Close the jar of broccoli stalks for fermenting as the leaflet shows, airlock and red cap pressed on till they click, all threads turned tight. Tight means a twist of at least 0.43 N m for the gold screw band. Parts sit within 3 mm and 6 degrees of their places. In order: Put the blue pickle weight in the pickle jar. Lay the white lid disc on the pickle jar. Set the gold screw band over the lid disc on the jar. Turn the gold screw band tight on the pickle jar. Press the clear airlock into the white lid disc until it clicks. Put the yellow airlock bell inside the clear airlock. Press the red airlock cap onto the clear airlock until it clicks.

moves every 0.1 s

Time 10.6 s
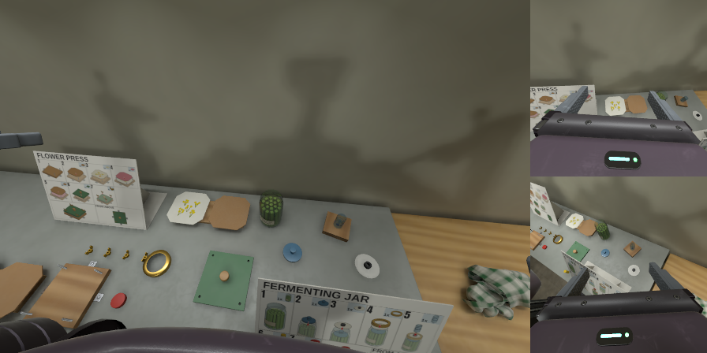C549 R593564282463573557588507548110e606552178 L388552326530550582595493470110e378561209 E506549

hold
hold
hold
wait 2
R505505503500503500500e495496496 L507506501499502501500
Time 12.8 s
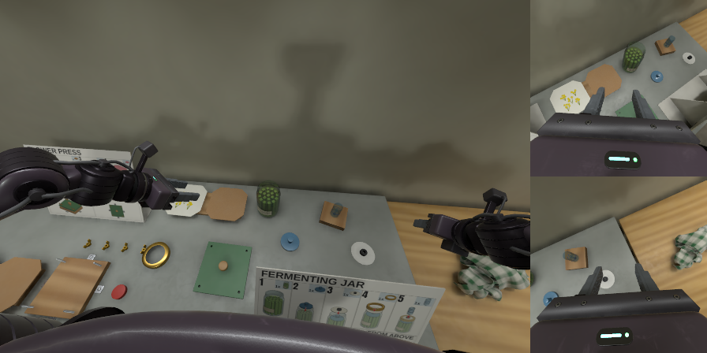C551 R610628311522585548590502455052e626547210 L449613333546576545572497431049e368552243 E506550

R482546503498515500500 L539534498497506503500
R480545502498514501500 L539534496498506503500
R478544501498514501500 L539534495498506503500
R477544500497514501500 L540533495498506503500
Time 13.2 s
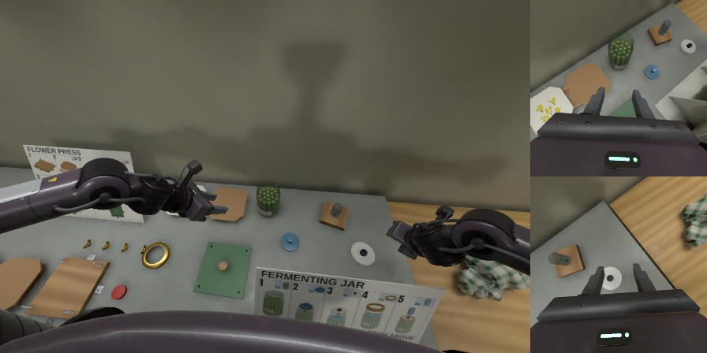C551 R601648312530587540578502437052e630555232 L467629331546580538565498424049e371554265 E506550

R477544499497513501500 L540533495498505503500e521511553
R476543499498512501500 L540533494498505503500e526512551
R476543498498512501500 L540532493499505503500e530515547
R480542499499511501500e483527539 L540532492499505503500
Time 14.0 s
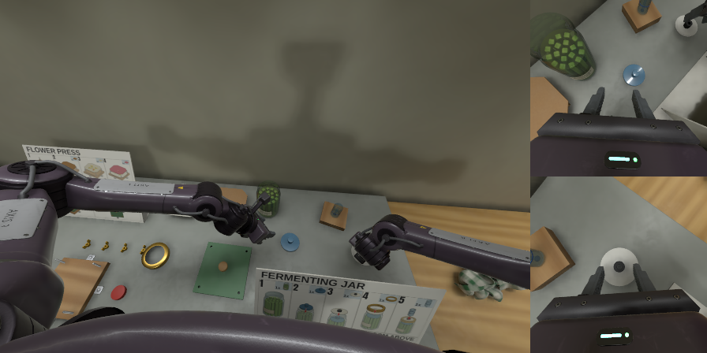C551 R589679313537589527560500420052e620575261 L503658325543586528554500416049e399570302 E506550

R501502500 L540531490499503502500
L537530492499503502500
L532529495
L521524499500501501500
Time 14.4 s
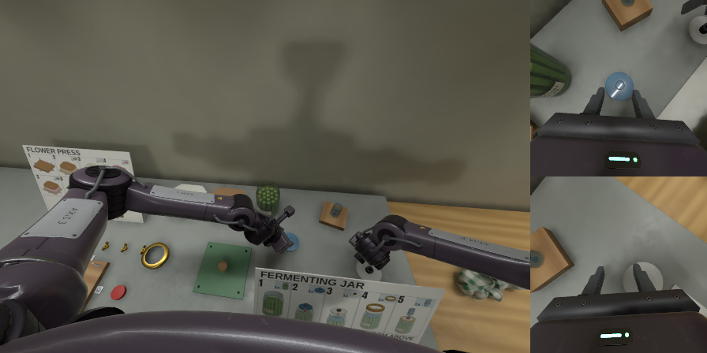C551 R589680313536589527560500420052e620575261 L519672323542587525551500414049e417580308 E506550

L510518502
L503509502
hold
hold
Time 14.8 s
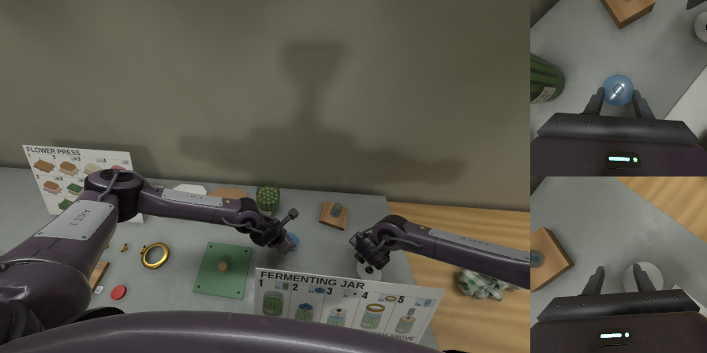C551 R589679313536589527560500420052e620575261 L520676324541588525551500414049e421583309 E506550

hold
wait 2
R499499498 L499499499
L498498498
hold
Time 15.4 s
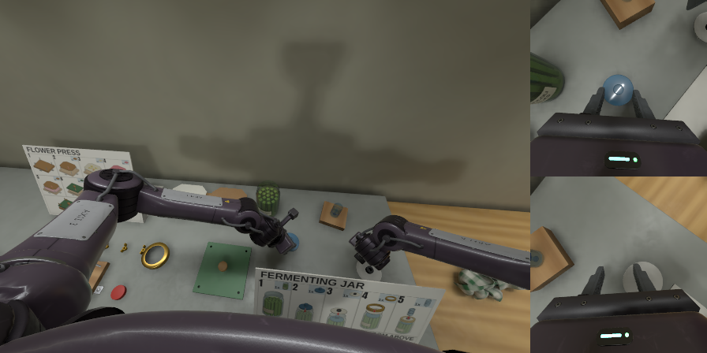C551 R589679313536589527560500420052e620575261 L520676324541588525551500414049e421583309 E506550

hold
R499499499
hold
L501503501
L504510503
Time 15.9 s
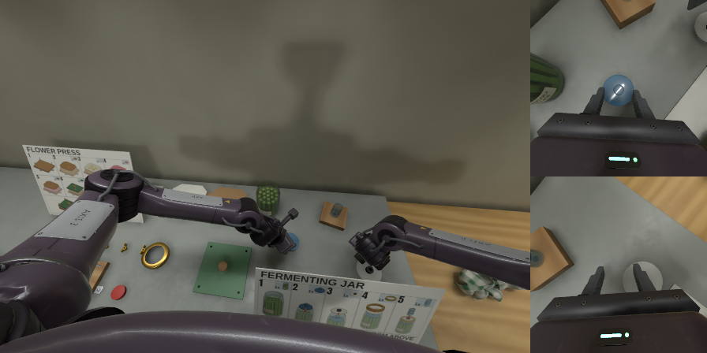C551 R589679313536589527560500420052e620575261 L521677324541588525551500414049e422583309 E506550

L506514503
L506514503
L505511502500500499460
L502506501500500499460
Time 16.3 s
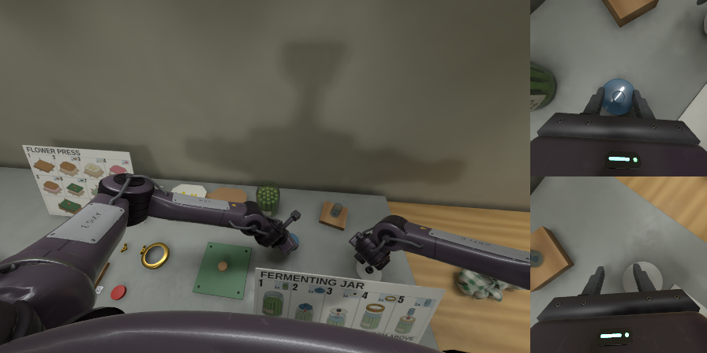C551 R589680313536589527560500420052e620575261 L523682326542587525551500414049e425586308 E506550

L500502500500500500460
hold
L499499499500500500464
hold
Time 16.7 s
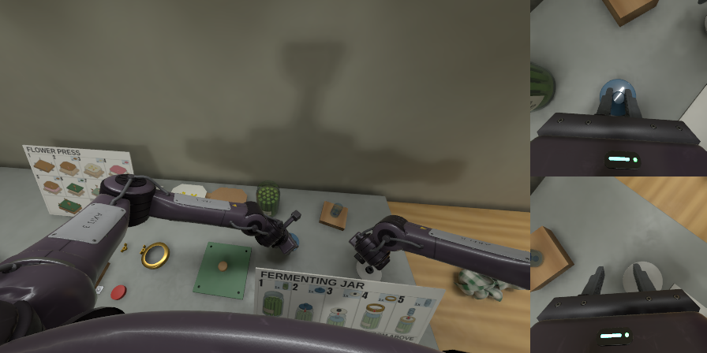C551 R589679313536589527560500420052e620575261 L524683326542588524551500414020e426586308 E506550

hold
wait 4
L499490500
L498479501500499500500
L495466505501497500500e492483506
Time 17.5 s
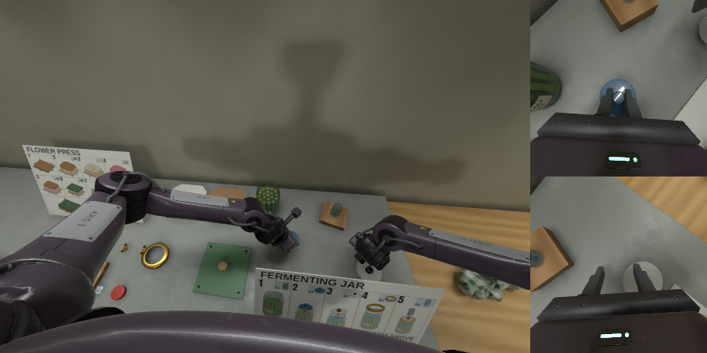C551 R589679313536589527560500420052e620575261 L523677326541588525552500415020e425585309 E506550

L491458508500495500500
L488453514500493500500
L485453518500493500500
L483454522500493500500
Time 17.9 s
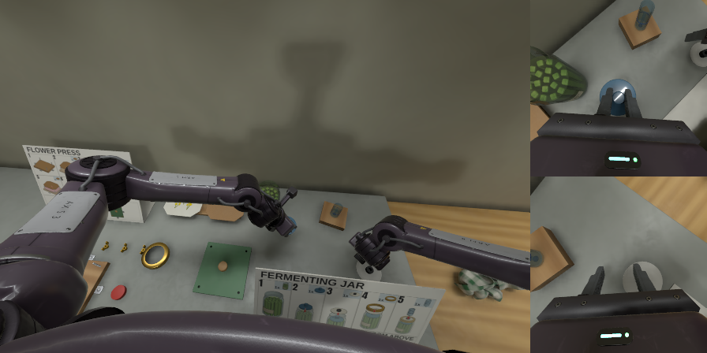C551 R589680313536589527560500420052e620575261 L518657333539587529560500420020e419576311 E506550

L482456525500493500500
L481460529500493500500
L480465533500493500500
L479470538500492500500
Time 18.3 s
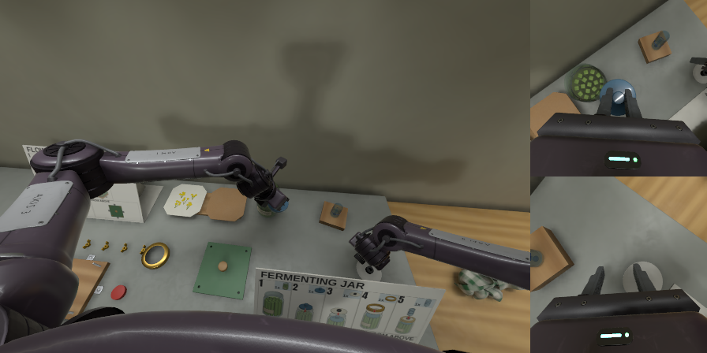C551 R589680313536589527560500420052e620575261 L511642345536587533567500426020e413567311 E506550

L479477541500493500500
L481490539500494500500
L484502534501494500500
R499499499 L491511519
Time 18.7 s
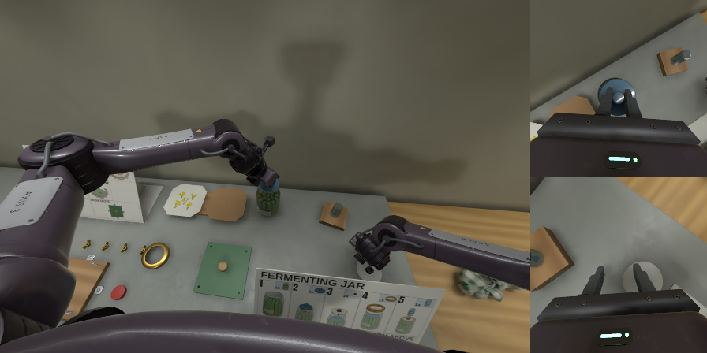C551 R589680313536589527560500420052e620575261 L503638363532588536575500434020e412564311 E506550

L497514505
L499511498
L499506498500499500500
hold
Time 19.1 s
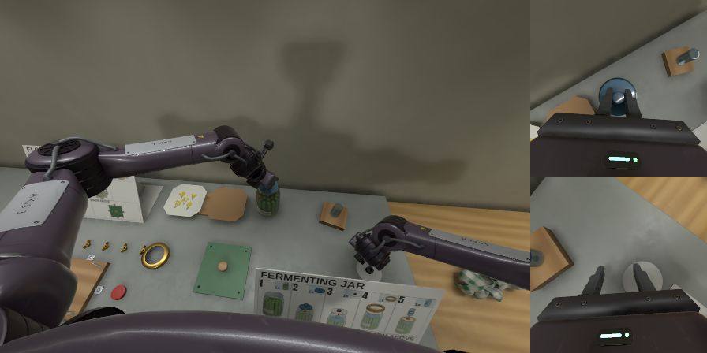C551 R589679313536589527560500420052e620575261 L503643364531588537575500434020e412566311 E506550

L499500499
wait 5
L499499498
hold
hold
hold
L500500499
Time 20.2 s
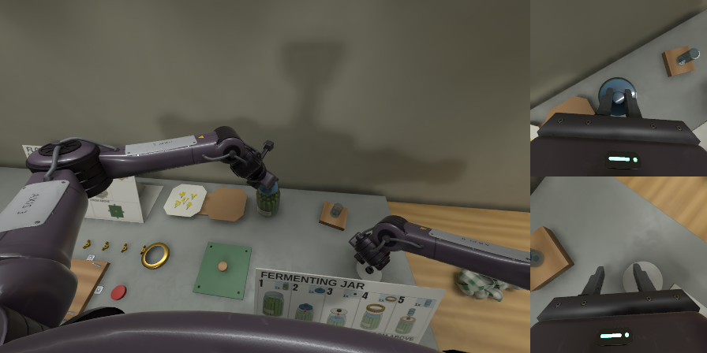C551 R589680313536589527560500420052e620575261 L503643364531588537575500434020e412566311 E506550

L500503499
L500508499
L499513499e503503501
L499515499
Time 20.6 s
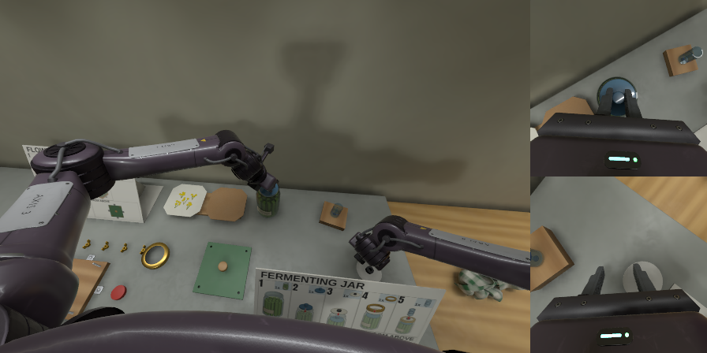C551 R589679313536589527560500420052e620575261 L503647364531588536575500434020e413567311 E506550

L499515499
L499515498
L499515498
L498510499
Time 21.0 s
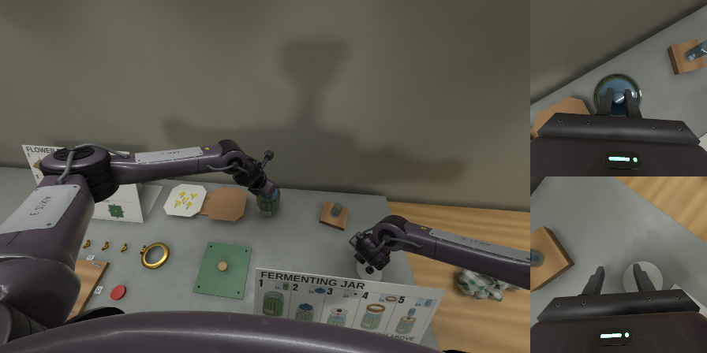C551 R589679313536589527560500420052e620575261 L503653364531588536575500434020e414570311 E506550

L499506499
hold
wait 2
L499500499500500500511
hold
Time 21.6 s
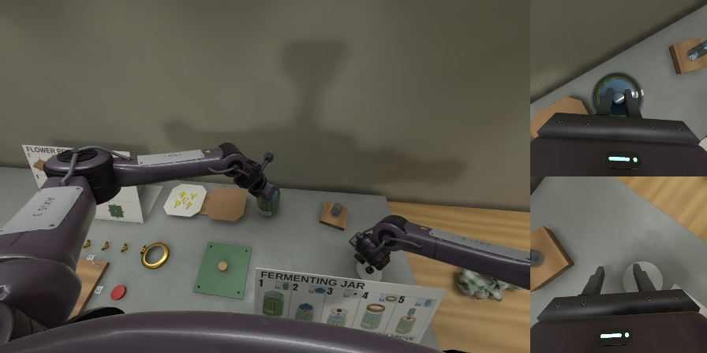C551 R589679313536589527560500420052e620575261 L503656364532588537575500434020e415571311 E506550

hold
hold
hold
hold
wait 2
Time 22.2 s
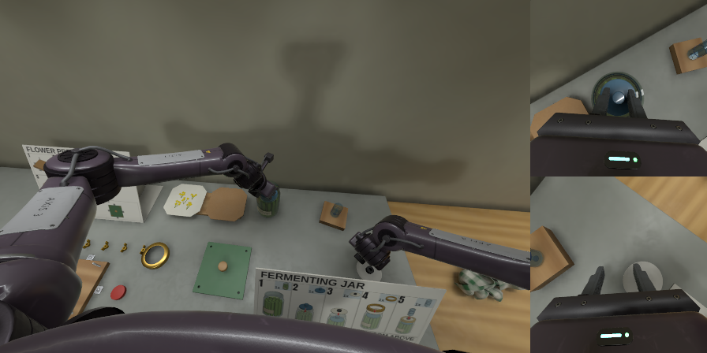C551 R589679313536589527560500420052e620575261 L503656364531588536575500434031e415571311 E506550

R499496498499497501500 L496491495
R499494496498492503500 L492483492
R499492492496486505500 L484480488499496500500
R500491488494482506500 L478482484498492501500
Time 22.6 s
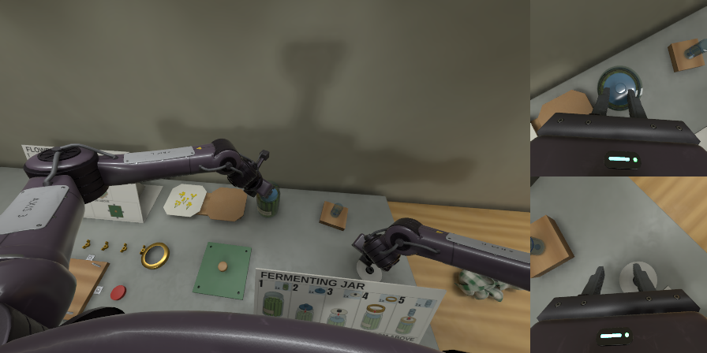C551 R589677311527592528571500430052e623571256 L498649360530588537578500438031e410568309 E506550

R502492485493479507500 L471491483498487502500
R504495482491477507500 L466502484497484503500
R503494480491477506500 L465508485496483502500
R502494480490477505500 L465508486495482502540
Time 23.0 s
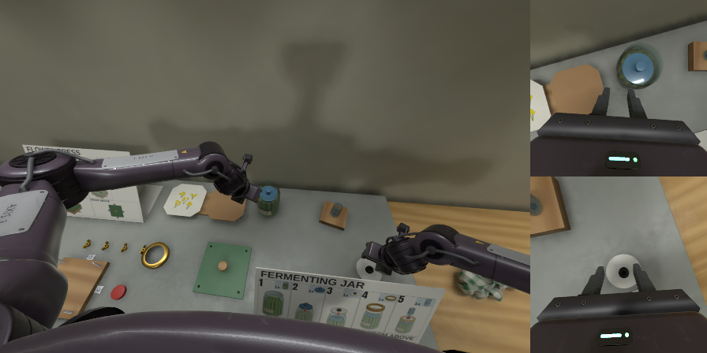C551 R590674303510597521591500458052e628563245 L484650354518591538591500458031e403568305 E506550

R500499483491479503500 L465509485495482502540
R499506488493484502500 L465509484496482502540
R499511494496491501500 L465509484496483501540
R500513499 L465509484495483501540
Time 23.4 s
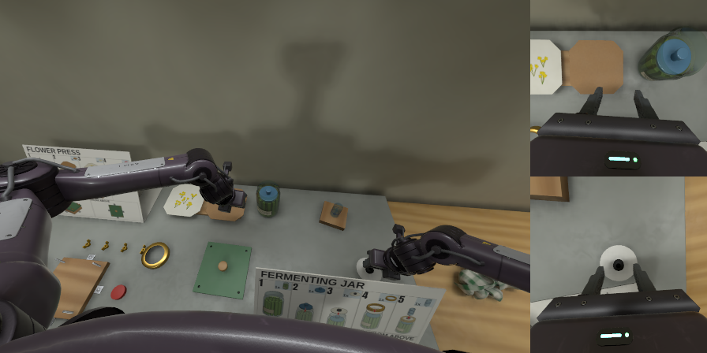C551 R591678300503599514597500477052e628563244 L469654347506593535599500484064e397569301 E506550

R499508500 L465510484495482501540e489498491
R499502499 L466509484495482500539
R500500498500500500500 L466508483495483500500
L466508483495483500500
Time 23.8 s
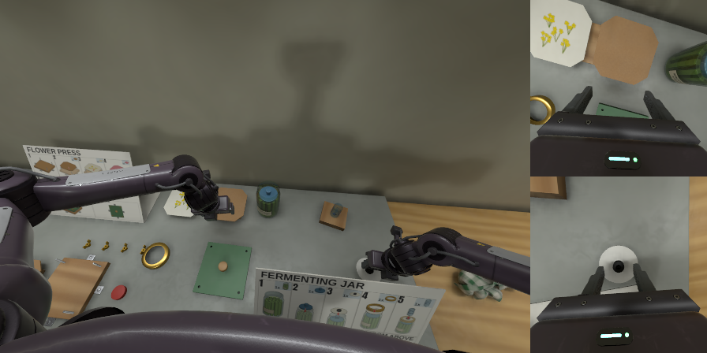C551 R591680299503599514597500477052e628564245 L454659340497596528599500511101e391569295 E506550

R499499499 L466508484496483500500
L466509484496482499500
R499499500 L467509483495482499500
L467508483495483499500
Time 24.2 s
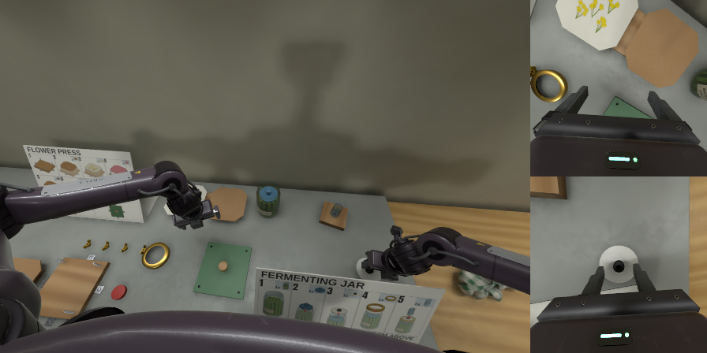C551 R591680300503599514597500477052e628564245 L440663333492598520593500537110e384568288 E506550

L467507483496483498500
R500499499 L467507483496483498500
L467507483496483498500
L468508484497482497500
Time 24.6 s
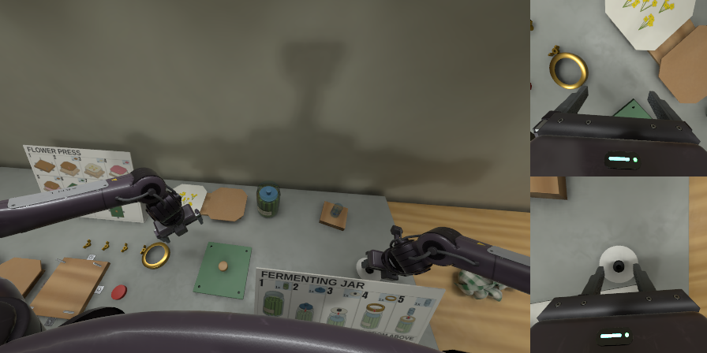C551 R591679300503599514597500477052e628564245 L425666327491599512580500560110e378566279 E506550

L468508484497482497500
L468507483496483497500
L468507483497483497500
L469507484497482496500
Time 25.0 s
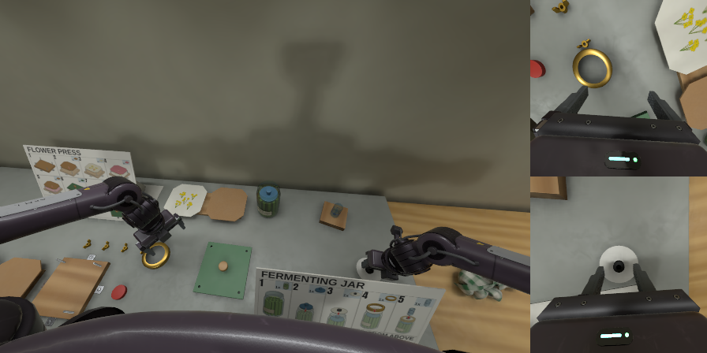C551 R591679300503599514597500477052e628564245 L411670320494600505561500579110e373563270 E506550

L469508483497482496500
L470509484498483496500
L473513486498485497500
L478516489499486497500
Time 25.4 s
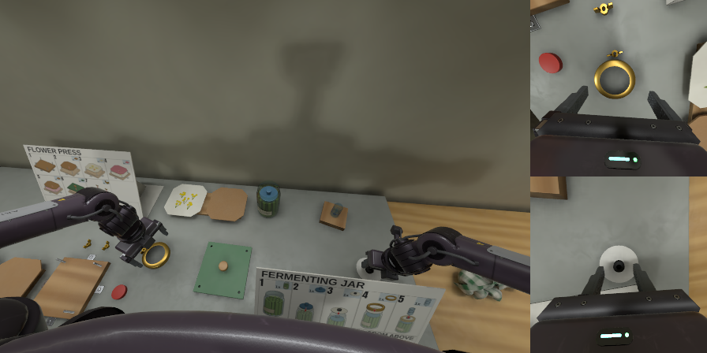C551 R591679300503599514597500477052e628564245 L399675314499600500539500592110e371559263 E506550

L488517493499492498500
L497516497
L501510500
L501503499
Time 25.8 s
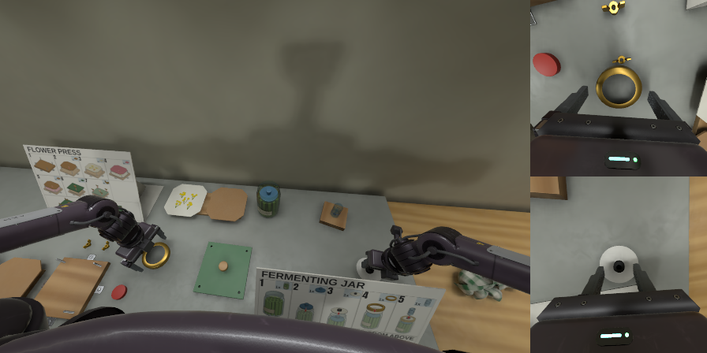C551 R591679300503599514597500477052e628564245 L397681313500600500535500594110e371561263 E506550

hold
hold
hold
hold
hold
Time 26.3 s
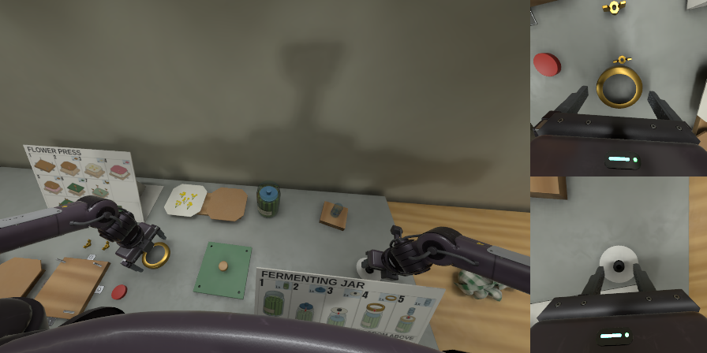C551 R591679300503599514597500477052e628564245 L397681313500600500535500594110e371561263 E506550

R501500499 L501500500
hold
hold
hold
R501506501
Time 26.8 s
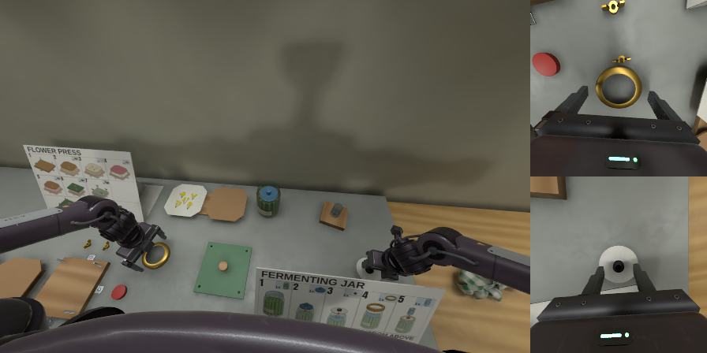C551 R591680300503599514597500477052e628564245 L397681313500600500535500594110e371561264 E506550

R501513502
R501515502
R501513502500500500460
R500508501500500500460
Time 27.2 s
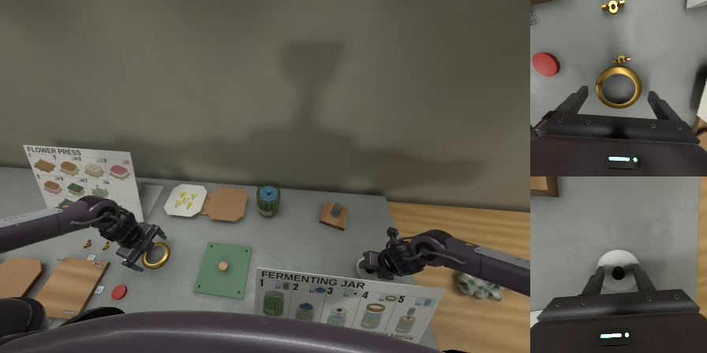C551 R591686301503599513597500477052e627567248 L397681313500600500535500594110e371561264 E506550

R500503499500500500460
hold
hold
R501500500500500500460
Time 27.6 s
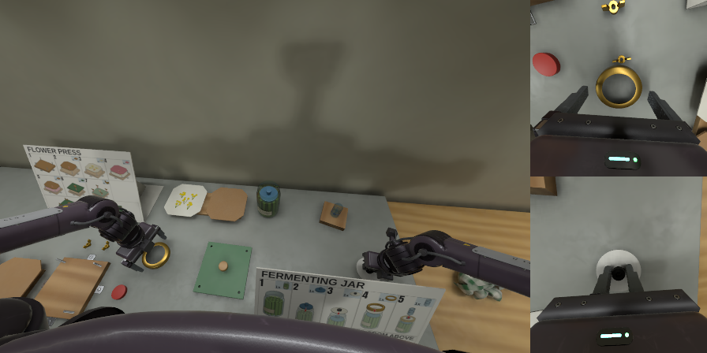C551 R591687301503599513597500477022e627567249 L397681313500600500535500594110e371561264 E506550

hold
hold
R500500499
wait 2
R499490499
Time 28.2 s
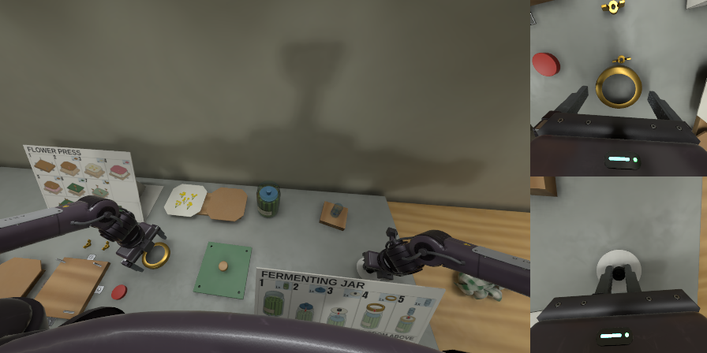C551 R591686301503599513597500477021e627567249 L397681313500600500535500594110e371561264 E506550

R496481502500499500500
R483477511500496500500e499495510
R470477520500494500500e494500524
R462477527500493500500
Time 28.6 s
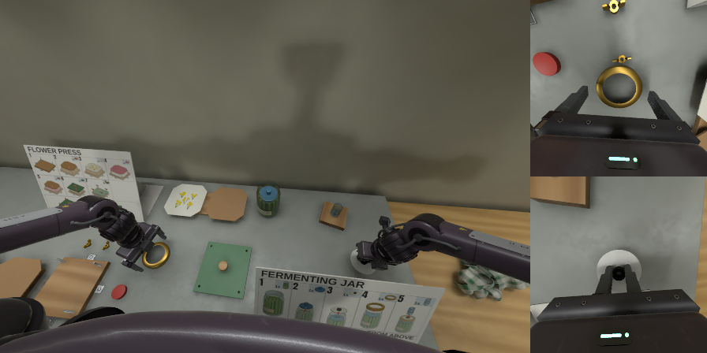C551 R582676308502599514599500483021e626565253 L397681313500600500535500594110e371561264 E506550

R459479529500493500500
R459479530500492500500
R460479530500492500500
R461478529500493500500
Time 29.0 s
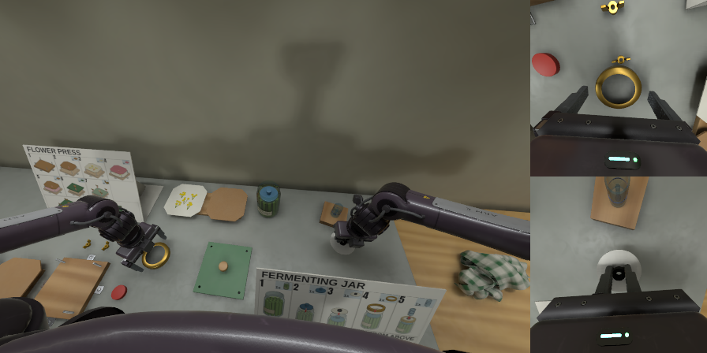C551 R565667321501599514600500495021e619568268 L397681313500600500535500594110e371561263 E506550

R461478529500493500500
R461478529500493500500e472495539
R461477530500493500500
R461477530500493500500
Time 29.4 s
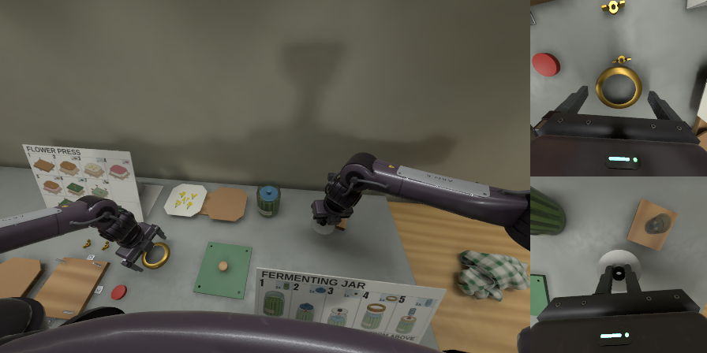C551 R547657335499599513600500506021e608566284 L397680312500600500535500594110e371561263 E506550

R460478529500493500500
R460479528501493500500e462487531
R460479528501493500500e460481529
R461479528500494500500
